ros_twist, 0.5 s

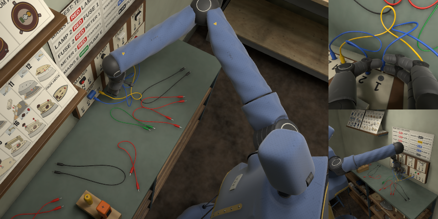R 820 -421 101, 18 -35 -92, 7 94 -34, 2, tips 0 -14 159, 15 9 160, -15 12 160. Base. Camera 353 367 1489, 12 -47 -87, -92 -37 7

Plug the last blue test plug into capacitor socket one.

twist: {linear: {x: 0.030, y: -0.004, z: 0.004}, angular: {x: 0.00, y: 0.00, z: 0.00}}
gripper: {position: 0.001}
thumb: {thumb_x: 0.000, thumb_y: 0.000, thumb_z: 0.000}
index: {index_x: 0.000, index_y: 0.000, index_z: 0.000}
middle: {middle_x: 0.000, middle_y: 0.000, middle_z: 0.000}
cmd_vel: {linear: {x: 0.000, y: 0.000}, angular: {z: 0.000}}
